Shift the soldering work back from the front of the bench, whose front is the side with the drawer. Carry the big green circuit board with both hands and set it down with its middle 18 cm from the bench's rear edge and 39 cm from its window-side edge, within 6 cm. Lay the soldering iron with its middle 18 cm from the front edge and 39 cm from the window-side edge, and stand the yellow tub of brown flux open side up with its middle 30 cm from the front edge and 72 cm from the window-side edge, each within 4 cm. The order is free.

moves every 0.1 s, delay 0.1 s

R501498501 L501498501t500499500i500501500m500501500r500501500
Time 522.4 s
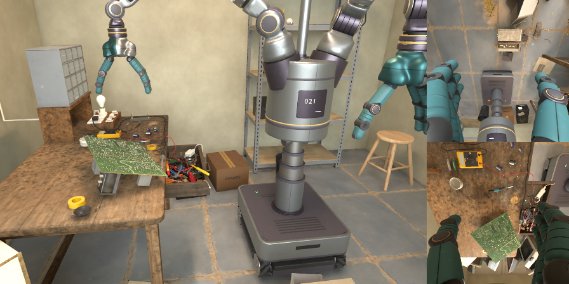C521 R389567605500600500599500513202t500381732i537616735m500616735r463616735e476418641 L639573463500600500401500487202t500620732i537383734m500383734r463383734e668421549

R501498500499502502500t500506500i500494500m500494500r500494500 L496499503500500501500t500494500i500506500m500506500r500506500
R500498499498505505500t500511500i500489500m500489500r500489500 L488499506499499503500t500488500i500512500m500512500r500512500
R500497498497508509500t500511500i500489500m500489500r500489500 L477499510498498504500t500489500i500512500m500512500r500512500
R500496496496512512500t500509499i500489499m500489499r500489499 L468499513498498506500t500491500i500511500m500511500r500511500
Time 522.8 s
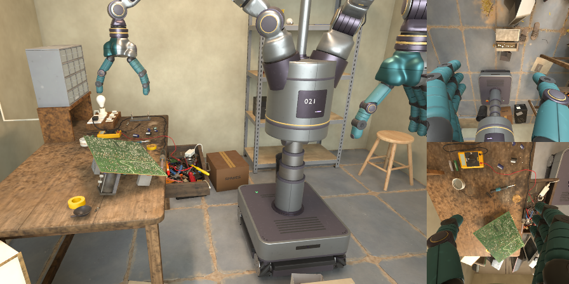C521 R389567604492600498600508506187t500391732i537606735m500606735r463606735e479414641 L633573465496600499401496485186t500609732i537395735m500395735r463395735e668420550

R499496495495515514500t500507499i500489499m500489499r500489499 L460499515498498507500t500493500i500511500m500511500r500511500
R499496493495516516500t500506500i500489500m500489500r500489500 L456499516498498508500t500494500i500511500m500511500r500511500
R499496494495514515500t500507500i500488500m500488500r500488500 L460499515498498508500t500494500i500511500m500511500r500511500
R500496495496510511500t500508500i500487500m500487500r500487500 L470499511499498506500t500493500i500511500m500511500r500511500
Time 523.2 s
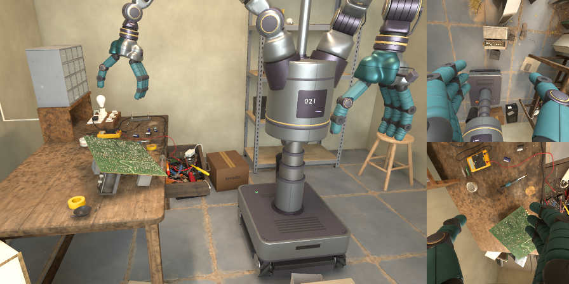C521 R387567601470595495594529482165t500399732i537592735m500592735r463592735e488405634 L615573471486599496403485482165t500601733i537408735m500408735r463408735e665417553

R500497497498507508500t500508500i500488500m500488500r500488500 L479499509499499505500t500492500i500511500m500511500r500511500
R500497497498507507500t500509499i500488500m500488500r500488500 L481499508499499505500t500491499i500511500m500511500r500511500
R500498497498507506500t500509499i500488500m500488500r500488500 L482499508499499504500t500491499i500511500m500511500r500511500
R501497498499505505500t500510500i500488500m500488500r500488500 L486499507500499503500t500490499i500512500m500512500r500512500
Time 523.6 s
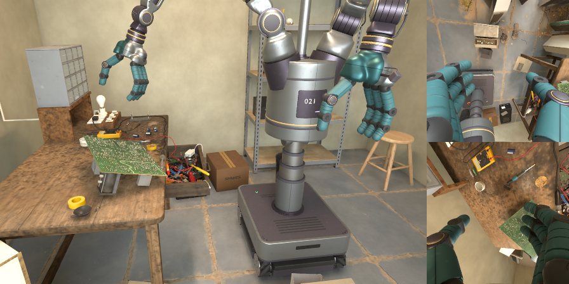C521 R386566599458591495587538470139t500409732i537576734m500576734r463576734e491402627 L606574474480598494404479481141t500591732i537422735m500422735r463422735e664416554

R500498499500503504500t500511500i500488500m500488500r500488500 L490498505500499503500t500490500i500512500m500512500r500512500
R500498500500503503500t500512500i500488500m500488500r500488500 L493498503t500489500i500512500m500512500r500512500
R501498500500503502500t500512500i500488500m500488500r500488500 L495498503500500502500t500489500i500512500m500512500r500512500e502504497
R501497500499503502500t500511500i500488500m500488500r500488500 L494499504t500489500i500512500m500512500r500512500e502504497
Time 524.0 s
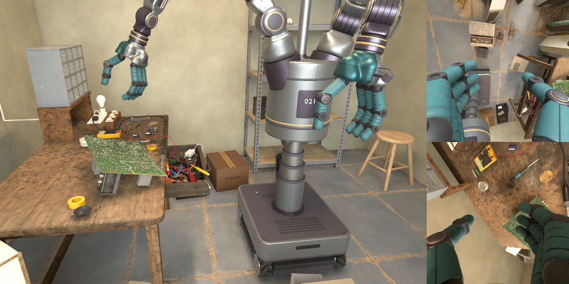C521 R386566598454589496584542466112t500422732i537562734m500562734r463562734e493401620 L601574475478597494405477480115t500580732i537437735m500437735r463437735e664416554

R501499501499503502500t500511500i500488500m500488500r500488500 L495499504500500501500t500489500i500512500m500512500r500512500
R500500501500502503500t500511500i500488500m500488500r500488500 L494498504499500502500t500490500i500512500m500512500r500512500
R500500500500502503500t500512500i500488500m500488500r500488500 L494498504t500488500i500512500m500512500r500512500
R501496499500503503500t500512500i500488500m500488500r500488500 L494499503500499502500t500488500i500512500m500512500r500512500
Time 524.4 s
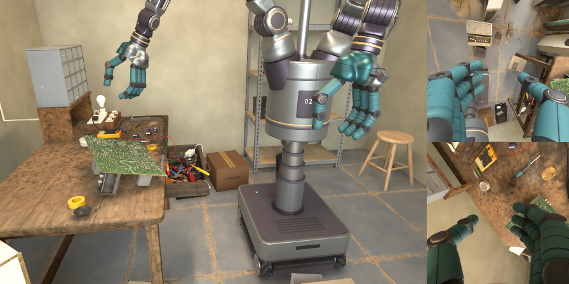C521 R385567598450587496581545462081t500436732i537545735m500545735r463545735e495401613 L598574477476597493405475480084t500565732i537453735m500453735r463453735e665416554

R501497500499503502500t500512500i500488500m500488500r500488500 L494498503t500488500i500513500m500513500r500513500
R502501500499503502500t500512500i500495500m500495500r500495500 L494498503500500501500t500488500i500513500m500513500r500513500
R501502502500503502500t500512500i500495500m500495500r500495500e503508467 L493498504499500501500t500488500i500513500m500513500r500513500
R500498500500503503500t500512500i500496500m500496500r500496500e506508463 L494499504499500502500t500488500i500506500m500506500r500506500
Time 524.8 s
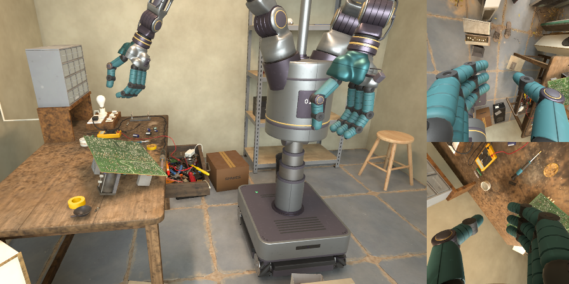C521 R386567597448585497578546458061t500448732i537537734m500537734r463537734e497402603 L595574478474596492406473479058t500553732i537467735m500467735r463467735e664416554

R499493498500503503500t500512500e509507463 L494499504t500488500i500505500m500505500r500505500
R499494499500504504500t500512500i500498500m500498500r500498500e511511456 L491498505500499502500t500487500i500503500m500503500r500503500
R499496497499505506500t500505498i500497499m500497499r500497499e512515451 L486498507500499503500t500487500
R498497498498507507500t500501500i500500501m500500501r500500501e512518449 L483499508499499503500t500488500
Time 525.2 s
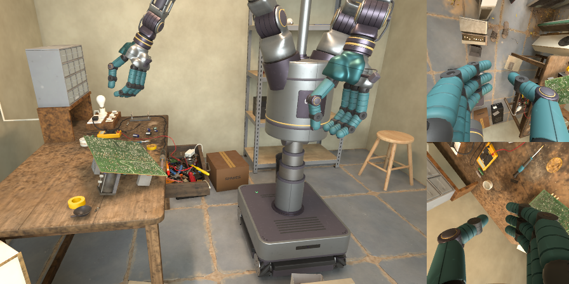C521 R385566596443582498573549453044t500461732i537533734m500533734r463533734e501405588 L591574479471595492407470478039t500539732i537472735m500472735r463472735e664416554

R498496498498507508500t500502500i500499500m500499500r500499500e512519452 L483499507499499503500t500495498i500503499m500503499r500503499
R498498499499507507500t500509498i500497499m500497499r500497499 L483499507499499504500t500498500i500500499m500500499r500500499
R498499498498508508500t500503501i500501500m500501500r500501500 L480499509499499504500t500498500i500501500m500501500r500501500
R498499494493512510500 L469500513498498506500t500492498i500503499m500503499r500503499
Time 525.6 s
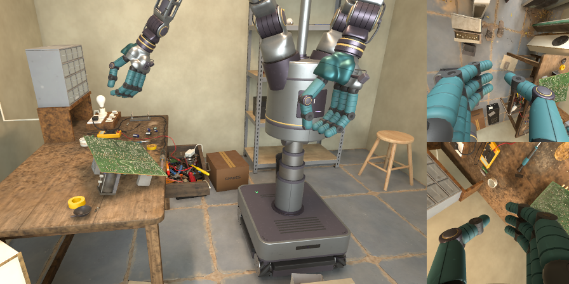C521 R384565594434575501561554441039t500465731i537532734m500532734r463532734e506411572 L581575482466593489409464477031t500532732i537473734m500473734r463473734e662416554

R497498492488515510500t500498501 L456500516498497508500t500487496i500506498m500506498r500506498
R496498494483513505500i500501500m500501500r500501500 L452500518498497509500t500500501i500498500m500498500r500498500
R496499498479509499500 L452499519497497509500t500504502i500496501m500496501r500496501
R496498501478504495500e470478561 L456498519497498509500
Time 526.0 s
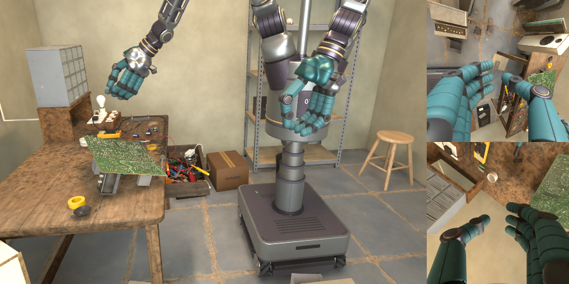C521 R382565590430571496546541421042t500464732i537534734m500534734r463534735e505414570 L562576488457589485415455474026t500528731i537474734m500474734r463474734e657417553

R496495499479501493500e473482560 L460498517498498509500
R498494497479499492500e475489553 L461500515498498509500
R498495497479499492500e476497542 L460501514498498509500
R497497499478499492500e475506532 L458500515498497509500
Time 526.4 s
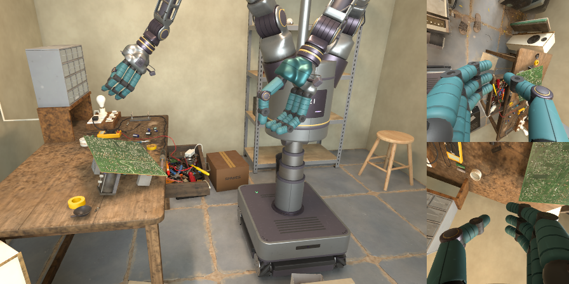C521 R380564588436573475547511412042t500464732i537534734m500534734r463534734e496408590 L544576494448583481421444473030t500530732i537472734m500472734r463472734e653421551

R497498499477499491500 L455500517498497509500
R497498500476499490500 L453500518498497510500
R497498500475499490500 L453500518497497510500
R497498499475499491500 L452500518497498510500e481523489
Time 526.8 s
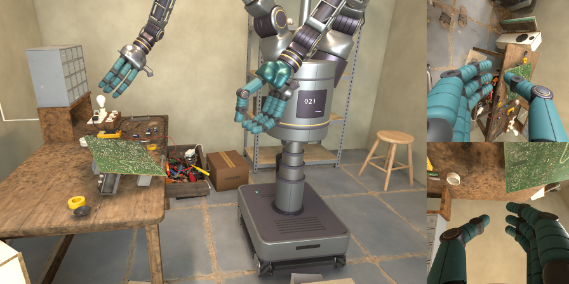C521 R378564586445568451545475415042t500464732i537534734m500534734r463534734e485414600 L524577501439576475430435471030t500530732i537472734m500472734r463472734e646427548

R497498499475500492500 L451500518497498510500e478525489
R497499499475500492500 L451500518498497510500e478528489
R497500498475500492500 L452500518498497510500e477530490
R497500498474500492500 L452500519497497510500e474532491
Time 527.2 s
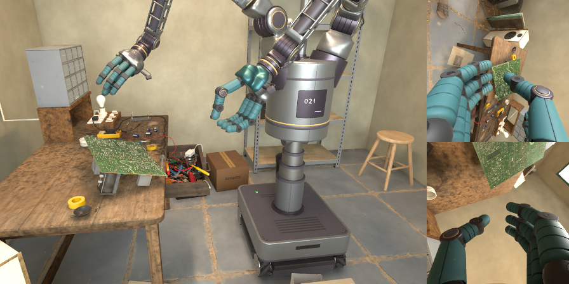C521 R377563583454550427538437432042t500464732i537534734m500534734r463534734e473427607 L500578509430565470442424471030t500530732i537472734m500472734r463472734e636436545

R497499498474500492500 L451500518497497510500e472533492
R497499499474500492500 L451500518497497510500e470535494
R497500498475500492500 L451500518497498511500e470536496
R497500498476500493500 L454501518498498510500
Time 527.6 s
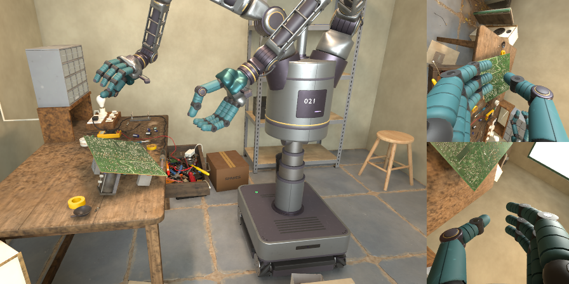C521 R375563581458530414529415456042t500464732i537534734m500534734r463534734e461445616 L481578515425556465452417471030t500530732i537472734m500472734r463472734e623448543

R498499498478501494500 L460500516498498509500
R499499499482501495500 L468499512498498507500
R500498500486501497500 L476499509498499506500
R500497500491500498500 L485498506499499504500
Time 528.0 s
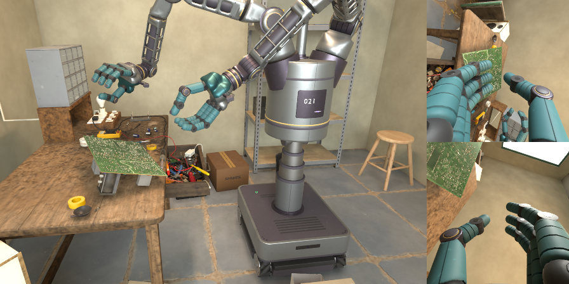C521 R374563580459509409520404482042t500464732i537534734m500534734r463534734e455458622 L465579521421547461462412472030t500530732i537472734m500472734r463472734e614459544

L494498504
hold
hold
hold
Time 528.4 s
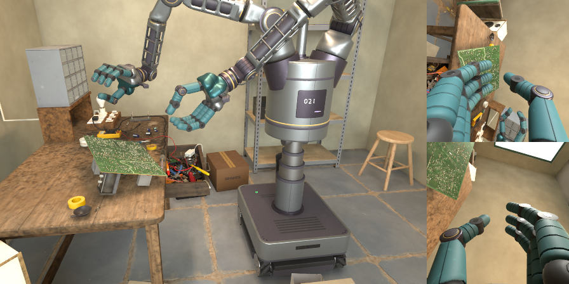C521 R374563579459507409520403483042t500464732i537534734m500534734r463534734e455460623 L464579521420546461463412472030t500530732i537472734m500472734r463472734e612460544

hold
R501499502
R501497502 L501497501e495502502
R502496502 Le495499503
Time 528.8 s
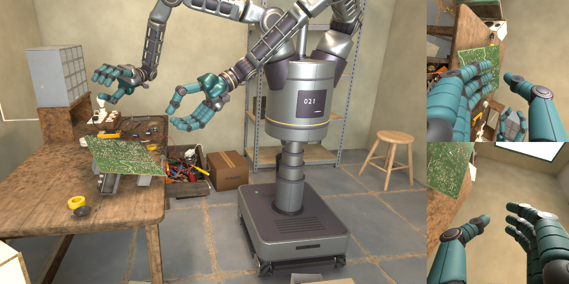C521 R374563580459508409520403483042t500464732i537534734m500534734r463534734e455460623 L464579521420546461463412472030t500530732i537472734m500472734r463472734e612461544

L501497502
hold
hold
hold
R501499501 L501499501
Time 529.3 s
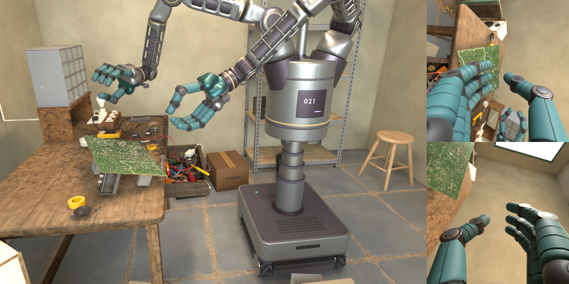C521 R374562580459508409520403483042t500464732i537534734m500534734r463534734e455459623 L464579521420546461463412472030t500530732i537472734m500472734r463472734e612460544

R501503501e498512498 L501503501e497509500
R501509501e499517498 L501509501e497515501
R501515501e499522499 L501515501e497520501
R501518501e498526500 L501518502499500501500e497524501
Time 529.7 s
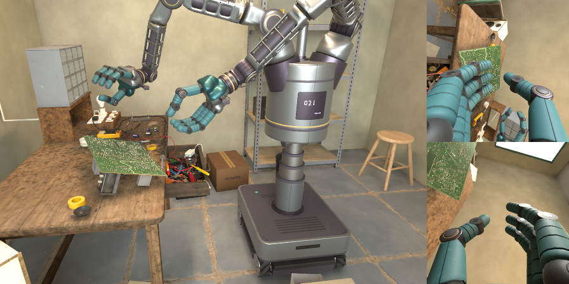C521 R374567580459508409519403483042t500464732i537534734m500534734r463534734e455464623 L464583521420546461462412472030t500530732i537472734m500472734r463472734e612465544

R501521501e498529501 L501521501e496527500
R501526501e497533501 L502526501e496531499
R501523502e497530501 L501523501e497528499
R501518502e498525500 L501518501e497522501
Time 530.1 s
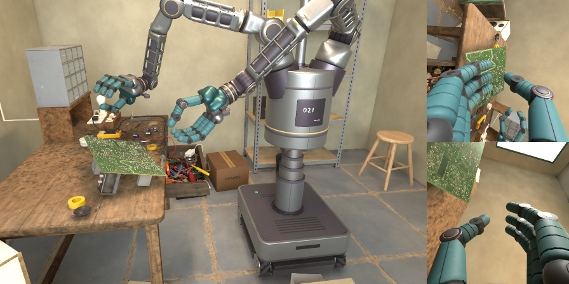C521 R374578580460507409520403483042t500464732i537534734m500534734r463534734e454475623 L464594521420545461463411472030t500530732i537472734m500472734r463472734e612476544

R501515502e499523500 L501515501e497520501
R501516501e499523500 L501516501e497521501
R501517501e499523500 L501517501e497521501
R501516501e499523500 L501516501e497520502
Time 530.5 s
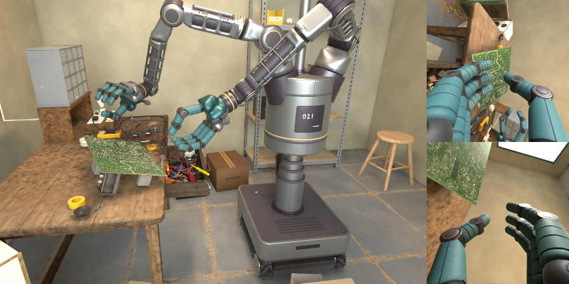C521 R374586580459507409520403483042t500464732i537534734m500534734r463534734e454483623 L464602521420545461463411472030t500530732i537472734m500472734r463472734e612484544

R501518501e499525500 L501518501e497522501
R501518501e499525500 L501518501e497522501
R501519501e499525500 L501519501e497523501
R501519501e499526500 L501519501e497523501
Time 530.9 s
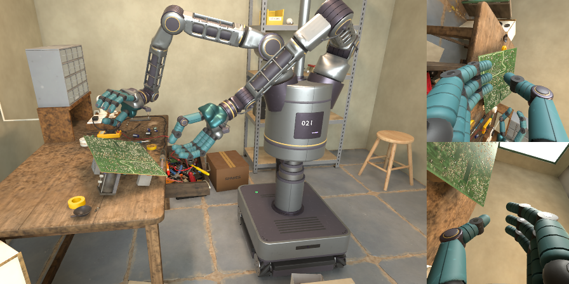C521 R374595580459508409520403483042t500464732i537534734m500534734r463534734e454492623 L464611521420545461463411472030t500530732i537472734m500472734r463472734e612492544

R501519501e499526500 L501520501e497524501
R501519501e499526500 L501519501e497523501
R501518501e499525500 L501518501e497523501
R501519501e499526500 L501518501e497523501
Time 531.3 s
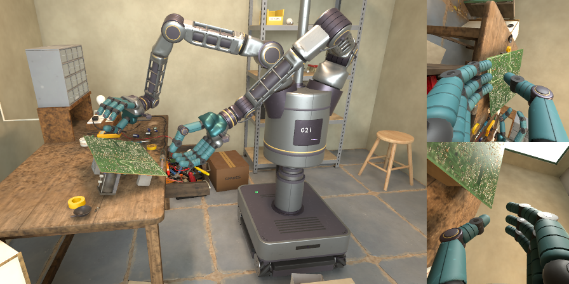C521 R374604580459508409520403483042t500464732i537534734m500534734r463534734e454501623 L464620521420545461463411472030t500530732i537472734m500472734r463472734e612502544

R501519501e499526500 L501519501e497523501
R501520501e499526500 L501520501e497524501
R501520501e499526500 L500520501e497525501
R501519501e499526500 L501519501e497523501
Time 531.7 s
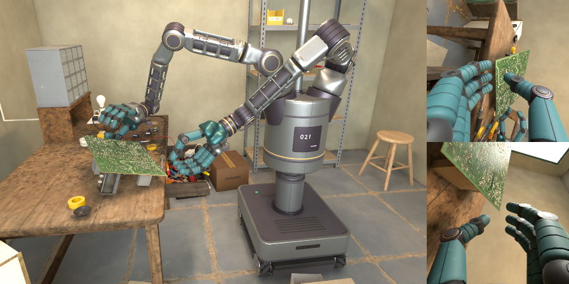C521 R374613580459508409520403483042t500464732i537534734m500534734r463534734e454511623 L464630521420545461463411472030t500530732i537472734m500472734r463472734e612511544

R501515501e500522500 L501515501e497520502
R501509501e500517500 L501510501e498515502
R501505501 L501506502
R501500501
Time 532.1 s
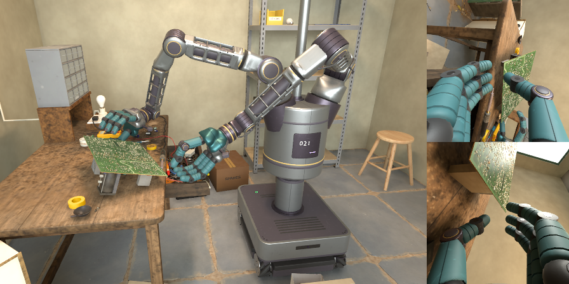C521 R374619580459507409520403483042t500464732i537534734m500534734r463534734e455516623 L464635522420545461464411473030t500530732i537472734m500472734r463472734e612517544

hold
hold
hold
hold
R502498491499500500500 L491498497
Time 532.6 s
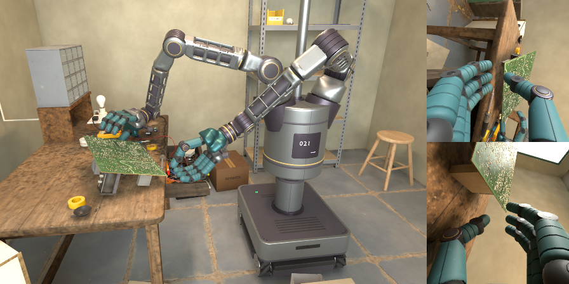C521 R374619580459508409520403483042t500464732i537534734m500534734r463534734e455516623 L464635522420545461463411472030t500530732i537472734m500472734r463472734e612517544

R504498481 L481499494
R505499474 L475500491
R506499473 L474499490500499500500
R506498476 L477498491e479507512
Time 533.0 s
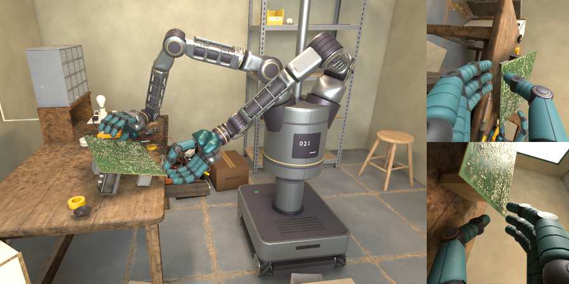C521 R376619570459507409520403484042t500464732i537534734m500534734r463534734e456515618 L454636518420545461463411472030t500530732i537472734m500472734r463472734e606521547

R506498480499499500500 L481497492
R505498486 L486497494
R503498489 L490498495
R502499494 L493499498r500498501
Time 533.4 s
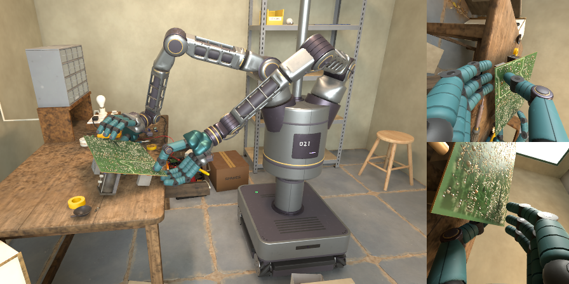C521 R378619562460506409520403485042t500464732i537534734m500534734r463534734e456514615 L448635515420546461463412471030t500530732i537472734m500472734r463473734e602522549

hold
R500499501 Lr500499501
L496501499r500499501
hold
